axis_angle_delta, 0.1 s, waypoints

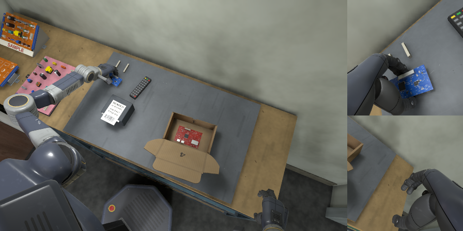R 483 -287 1133, 12 6 -99, 90 42 13, 52, tips 15 13 125, 24 80 125, 7 80 125, -10 41 66, -22 39 60. L 437 622 889, 1 1 -100, -91 -41 -1, 46, tips 15 -18 124, 24 -79 126, 6 -79 125, -10 -40 63, -21 -40 56. Base. Camera 260 -92 1949, 25 28 -93, 75 -66 0

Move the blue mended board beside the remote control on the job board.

right position: 0.0 -0.1 0.0; rotation: 0.40 -0.21 0.89 0.6; gripper: 5.2; thumb: 0.0 0.0 0.0; index: 0.0 0.0 0.0; middle: 0.0 0.0 0.0; ring: 0.0 0.0 0.0; little: 0.0 0.0 0.0
left position: 0.4 0.1 0.0; rotation: 0.01 -0.21 -0.98 1.4; gripper: 6.8; thumb: 0.0 1.3 0.0; index: 0.0 -1.0 -0.1; middle: 0.0 -0.9 0.0; ring: 0.0 0.0 0.3; little: 0.0 0.1 0.3
base: 0.0 0.0 0.0
